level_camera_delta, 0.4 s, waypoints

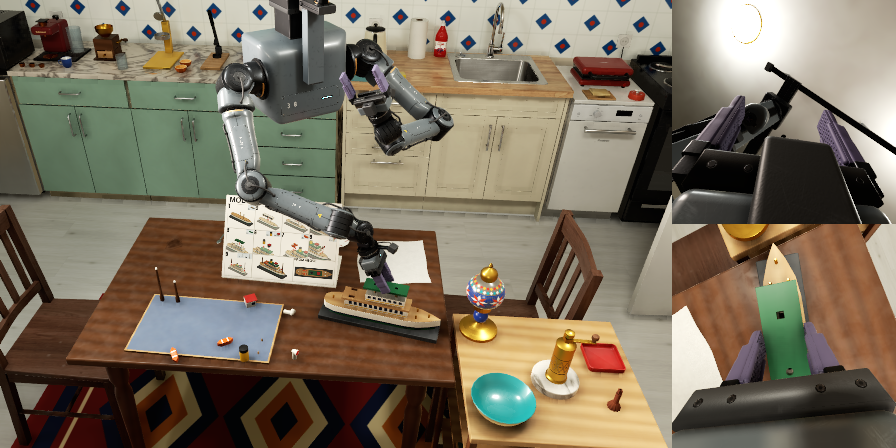R 180 1214 1449, 45 88 -14, -28 0 -96, 49. L 75 585 1609, -45 -88 -13, 84 -37 -40, 94. Base. Camera 1379, 1 56 83, 100 -1 0

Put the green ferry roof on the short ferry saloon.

R500504499501500500490 B500500500
